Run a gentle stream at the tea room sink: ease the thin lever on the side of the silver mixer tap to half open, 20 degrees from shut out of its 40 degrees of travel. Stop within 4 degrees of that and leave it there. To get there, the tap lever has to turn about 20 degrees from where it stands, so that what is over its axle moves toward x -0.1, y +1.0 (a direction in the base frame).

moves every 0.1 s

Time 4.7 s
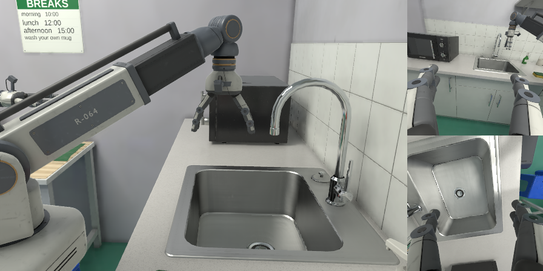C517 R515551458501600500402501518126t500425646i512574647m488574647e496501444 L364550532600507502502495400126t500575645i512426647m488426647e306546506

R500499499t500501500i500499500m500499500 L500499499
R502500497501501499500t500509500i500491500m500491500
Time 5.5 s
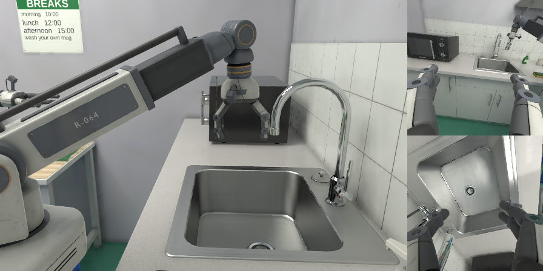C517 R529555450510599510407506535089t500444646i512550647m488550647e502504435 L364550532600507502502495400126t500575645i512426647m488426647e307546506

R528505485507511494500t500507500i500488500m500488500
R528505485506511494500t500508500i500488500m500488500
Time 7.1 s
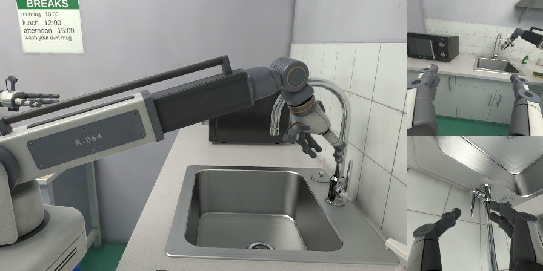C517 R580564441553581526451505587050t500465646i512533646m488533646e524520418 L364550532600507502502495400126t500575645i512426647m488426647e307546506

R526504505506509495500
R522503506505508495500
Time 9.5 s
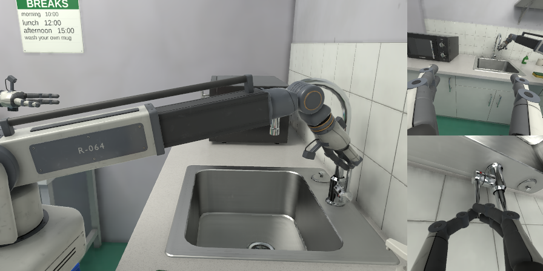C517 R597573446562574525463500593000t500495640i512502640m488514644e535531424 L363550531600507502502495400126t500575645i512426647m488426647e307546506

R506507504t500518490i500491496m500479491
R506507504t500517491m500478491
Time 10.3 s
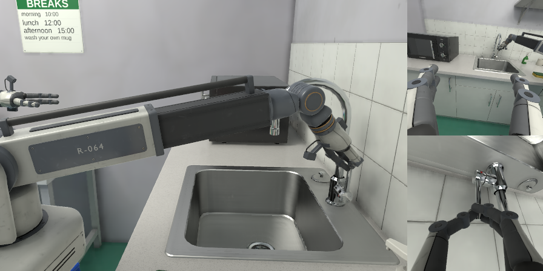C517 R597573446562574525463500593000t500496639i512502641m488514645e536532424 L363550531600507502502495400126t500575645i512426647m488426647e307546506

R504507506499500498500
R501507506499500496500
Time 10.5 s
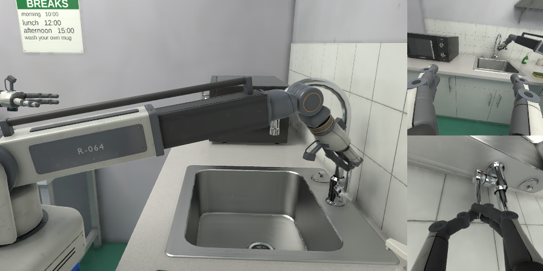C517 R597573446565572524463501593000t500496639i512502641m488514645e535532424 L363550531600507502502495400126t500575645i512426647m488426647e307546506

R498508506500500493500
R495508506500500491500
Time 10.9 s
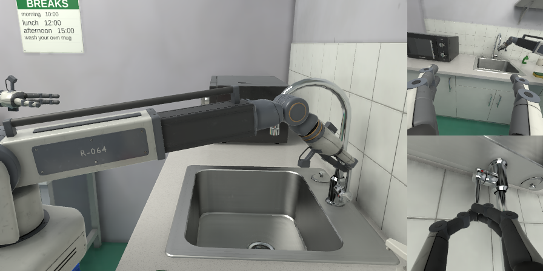C517 R596574447574563524465506593000t500495640i512501641m488511645e528537424 L364550531600507502502495400126t500575645i512426647m488426647e307546506

R490507504499499490500t500519489i500491496m500481491
R489506504499499490500m500481491
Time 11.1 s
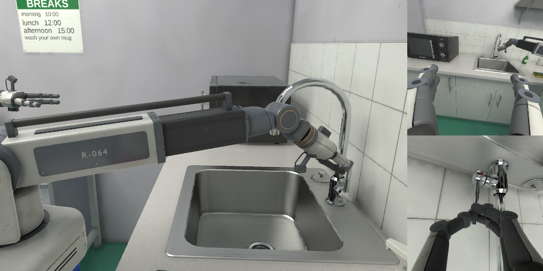C517 R593576448578558524464510593000t500499639i512502641m488504642e523541425 L364550531600507502502495400126t500575645i512426647m488426647e307546506

R490502504500500489500t500518490m500485493
R492501500500500490500i500489495
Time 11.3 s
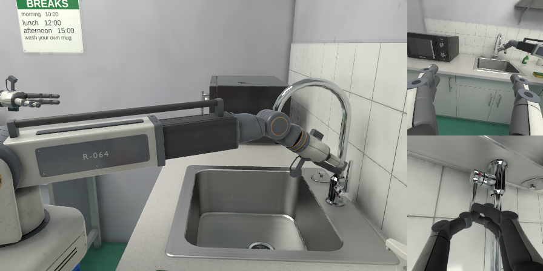C517 R592576449582551524466513593000t500499639i512502642m488503642e519545425 L364550532600507502502495400126t500575645i512426647m488426647e306546506

R493501499500500493500t500491506i500506505m500506504
R495500500500500495500t500493506i500505505m500504504
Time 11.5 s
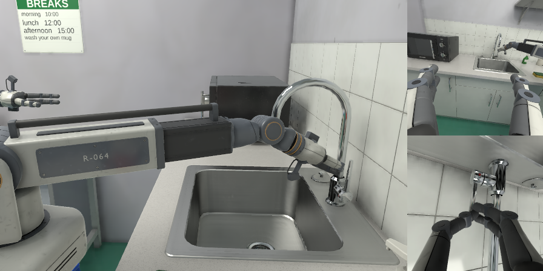C517 R591576448585548524466514593000t500496642i512505644m488505644e516548425 L364550532600507502502495400126t500575645i512426647m488426647e307546506

R498500500t500496504i500502503m500502503 L499499500
R499499499t500500502i500498502m500498502
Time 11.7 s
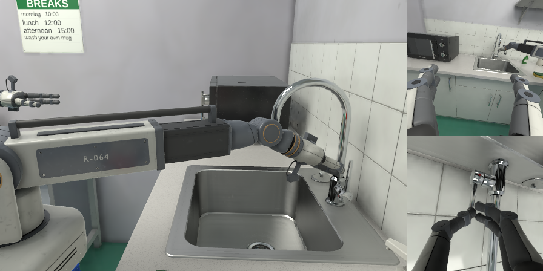C517 R590577449585546524466515593000t500493645i512507646m488507646e514549425 L364550532600507502502495400126t500575645i512426647m488426647e307546506

Rt500504498i500496499m500497499
Rt500515492i500488494m500488494
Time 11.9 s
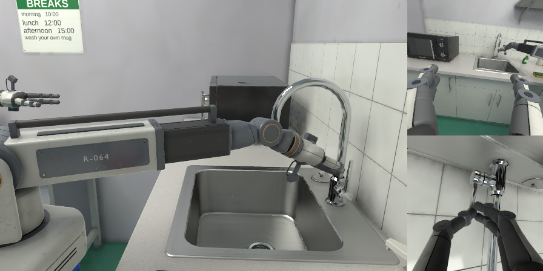C517 R590576448585546524466515593000t500495644i512505646m488505646e514549425 L364550532600507502502495400126t500575645i512426647m488426647e307546506

R500498499500500501500t500511493i500492495m500492495
R500498498500500502500t500497499i500504499m500504499
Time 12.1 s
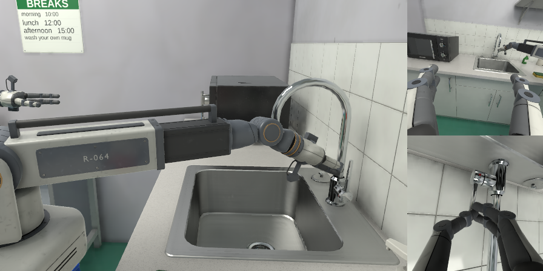C517 R591576448585547524466514593000t500497643i512503645m488504645e515548425 L364550532600507502502495400126t500575645i512426647m488426647e306546506

R500496496500500504500t500484502i500515501m500514501
R501495495500500507500t500481503i500517502m500517502
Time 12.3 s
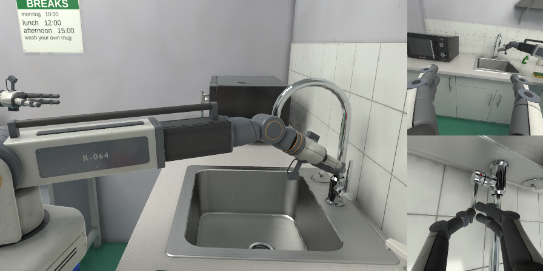C517 R591576447583550524466513593006t500488644i512511645m488511645e515547424 L364550532600507502502495400126t500575645i512426647m488426647e306546506

R502494496501500508500m500513502
R503494497501500509500
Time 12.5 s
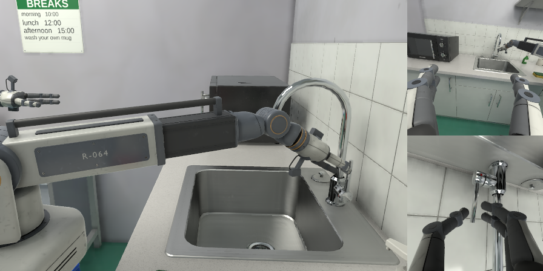C517 R591575447580555524465510593023t500479646i512519647m488519646e518544424 L364550532600507502502495400126t500575645i512426647m488426647e306546506

R504495498500500509500t500498500
R505495499500500509500
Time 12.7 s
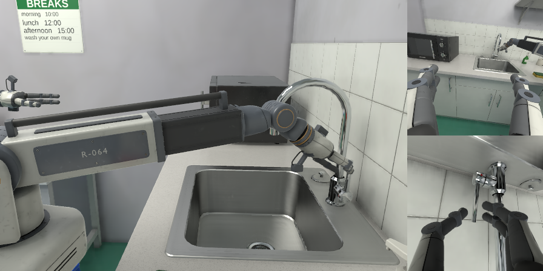C517 R592574446576561524464508593025t500478646i512521647m488521647e521540424 L364550532600507502502495400126t500575645i512426647m488426647e306546506

R506496500500500509500
R507498500501500509500
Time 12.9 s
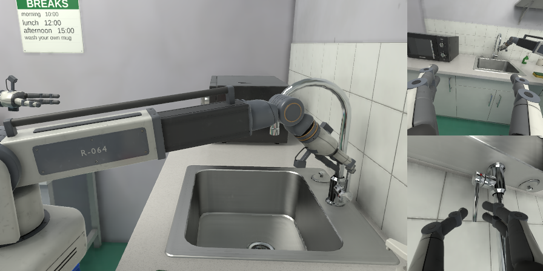C517 R594574447572566524464505593025t500478645i512521647m488521647e525537424 L364550532600507502502495400126t500575645i512426647m488426647e306546506

R508499501501500508500
R509499502500500507500
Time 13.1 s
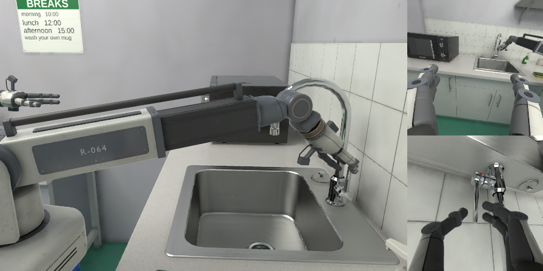C517 R595574447568570524464503593025t500478645i512521647m488521647e529535424 L364550532600507502502495400126t500575645i512426647m488426647e306546506

R509500502500500506500
R508501501500500505500
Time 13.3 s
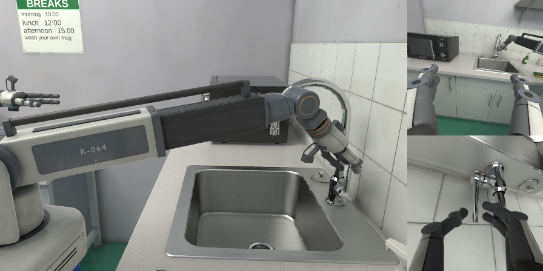C517 R597575448564573524464501593025t500478645i512521647m488521647e533534425 L364550532600507502502495400126t500575645i512426647m488426647e306546506

R505501501500500504500
R503500501
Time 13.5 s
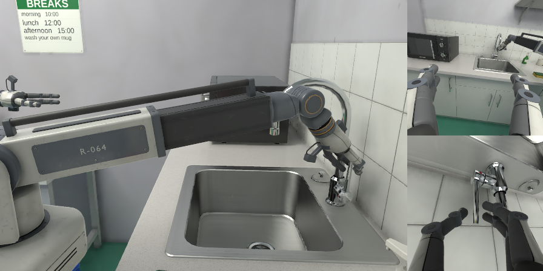C517 R599575448563574524463501593025t500478645i512521647m488521647e536533425 L364550532600507502502495400126t500575645i512426647m488426647e306546506

hold
R500499500
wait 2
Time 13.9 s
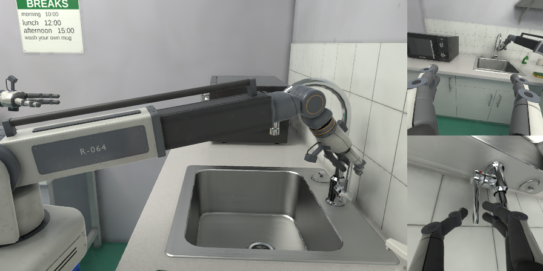C517 R599575448563574524463501593025t500478645i512521647m488521647e537533426 L364550532600507502502495400126t500575645i512426647m488426647e306546506

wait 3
R499497499
hold
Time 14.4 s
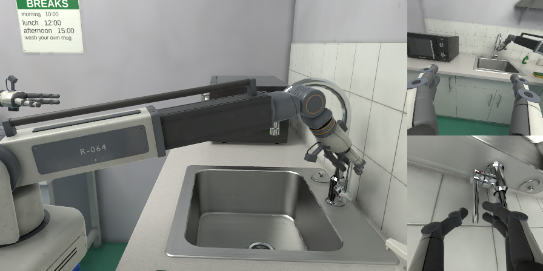C517 R599575448563574524463501593025t500478645i512521647m488521647e537533426 L364550532600507502502495400126t500575645i512426647m488426647e306546506

R499498499
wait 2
Rt500505500i500495500m500495500
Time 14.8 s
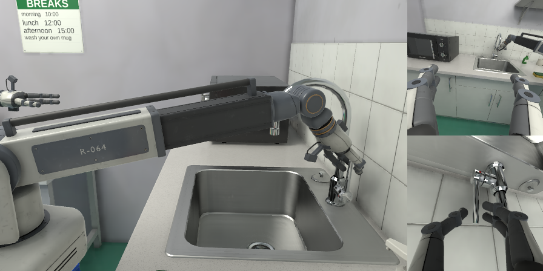C517 R599575448563574524463501593025t500478645i512521647m488521647e537533425 L364550532600507502502495400126t500575645i512426647m488426647e306546506

hold
Rt500505500i500495500m500495500
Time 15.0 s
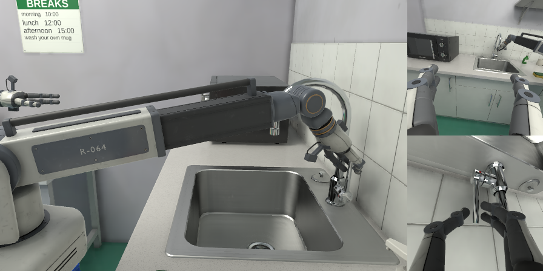C517 R599575448563574524463501593018t500482645i512517647m488517647e537533425 L364550532600507502502495400126t500575645i512426647m488426647e306546506

Rt500505500i500495500m500495500
Rt500505500i500495500m500495500
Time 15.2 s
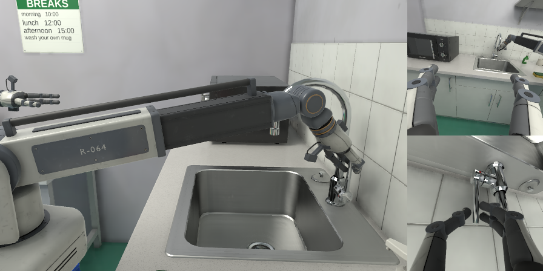C517 R599575448563574524463500593012t500485645i512515647m488514647e537533425 L364550532600507502502495400126t500575645i512426647m488426647e306546506

Rt500505500i500494500m500495500
Rt500505500i500499500m500495500
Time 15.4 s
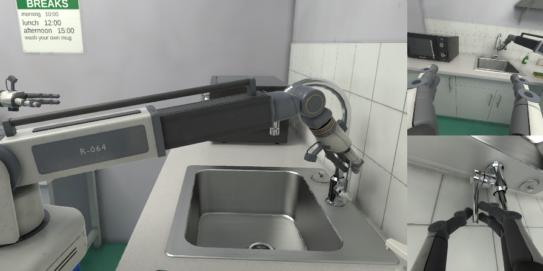C517 R599575448563574524463500593008t500488646i512513648m488511647e537533425 L364550532600507502502495400126t500575645i512426647m488426647e306546506

Rt500505500i500500499m500495500
Rt500500499m500495500
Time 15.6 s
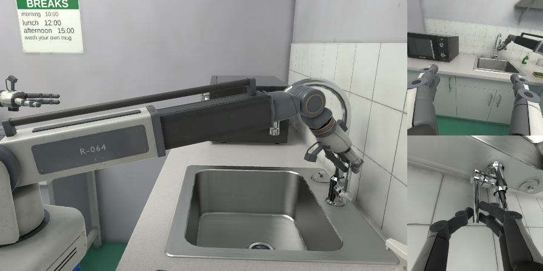C517 R599575448563574524464500593005t500489646i512515647m488508647e537533425 L364550532600507502502495400126t500575645i512426647m488426647e306546506

Rt500501499i500498499m500497500
Rt500513494i500488496m500492496
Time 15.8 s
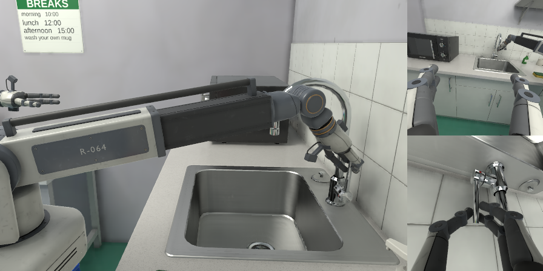C517 R599575448563574524463500593004t500489645i512514647m488506647e537533425 L364550532600507502502495400126t500575645i512426647m488426647e306546506

Rt500524487i500479491m500484491
Rt500530482i500474488m500480488
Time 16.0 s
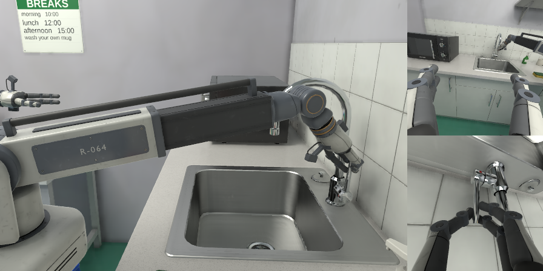C517 R599575448563574524464500593000t500492645i512514647m488501644e537533425 L364550532600507502502495400126t500575645i512426647m488426647e306546506

R499498500i500474487m500485491
Ri500473487m500487493
hold
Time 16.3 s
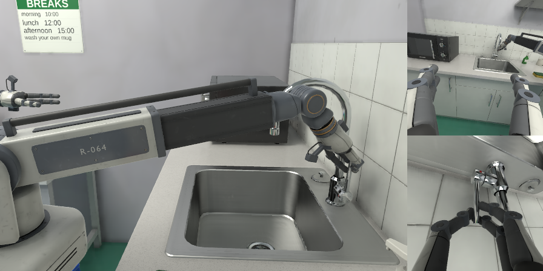C517 R599575448562574524464500593000t500492644i512514646m488500643e537533425 L364550532600507502502495400126t500575645i512426647m488426647e306546506

Rm500488493
hold
R498498501500500500500
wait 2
R496498501500499497500
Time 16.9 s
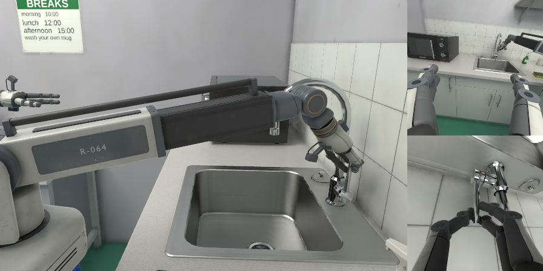C517 R599575448562575524464500593000t500492644i512513646m488500643e537533425 L364550532600507502502495400126t500575645i512426647m488426647e306546506

R494498501500499495500
R491498501499500492500
